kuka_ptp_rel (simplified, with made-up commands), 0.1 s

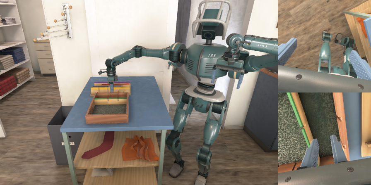R joints 89 79 -96 82 -90 82 51, 430 -538 106, 1 0 -100, -76 -66 -1, 26. L joints 132 54 -104 117 121 -98 62, 356 216 324, 0 0 -100, 0 -100 0, 110. Torso joints 398. Base. Camera 1282 389 650, -72 -56 -41, -62 79 1

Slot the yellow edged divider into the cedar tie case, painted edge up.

R: PTP_REL {A1 -0.34, A2 2.46, A3 0.26, A4 -0.03, A5 0.08, A6 -0.08, A7 -2.49}
